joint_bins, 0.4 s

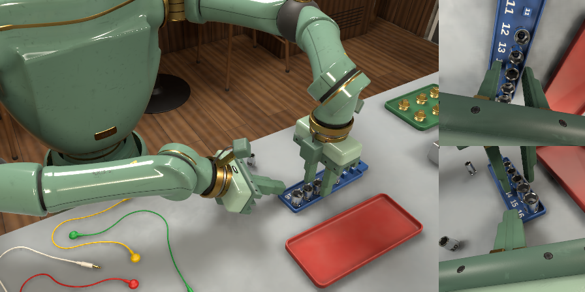R joints 95 12 -87 80 -102 30 -18, 630 155 24, 26 85 -46, 96 -29 0, 0. L joints 110 31 -86 69 127 -115 -15, 669 221 29, 1 0 -100, 100 -3 1, 31. Torso joints 136. Camera 1001 -233 575, -62 44 -65, 58 82 0

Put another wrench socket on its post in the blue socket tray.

128 128 128 129 127 128 129 0 137 129 127 129 139 119 133 72 128
